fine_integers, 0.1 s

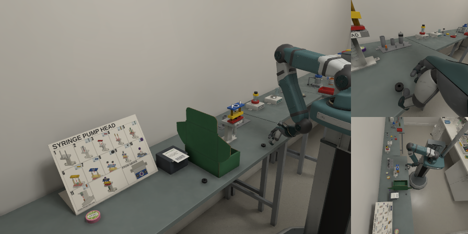R 66 -353 37, 44 -43 -79, -69 -72 0, 23, tips 16 20 106, 17 73 108, 6 44 74. Base. Camera 1136 545 763, -44 -81 -39, -87 50 -4
6642,-35336,3687,25577,-10322,8801,2339,1591,1997,10630,1651,7295,10754,642,4376,7385,0,0,0

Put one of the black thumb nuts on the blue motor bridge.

7444,-36116,2479,25705,-10114,8846,2381,1651,1938,10685,1633,7240,10748,643,4303,7386,-18,0,2
